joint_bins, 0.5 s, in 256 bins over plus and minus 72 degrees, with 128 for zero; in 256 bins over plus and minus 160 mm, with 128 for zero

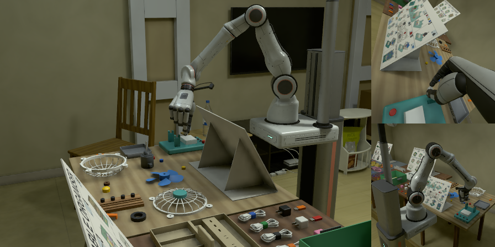R joints 27 18 119 37 58 -136, 533 -79 117, 3 0 -100, 57 82 2, 2, tips 22 50 176, 22 82 178, 10 64 90, -15 61 80, -31 59 73. Torso joints 583. Base. Camera 1085 1624 631, -30 -92 -26, -95 31 -1

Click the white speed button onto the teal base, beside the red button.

151 128 138 116 139 100 0 128 128 128 128 128 128 128 128 128 128 128 128 128 128 128 128 128 128 128
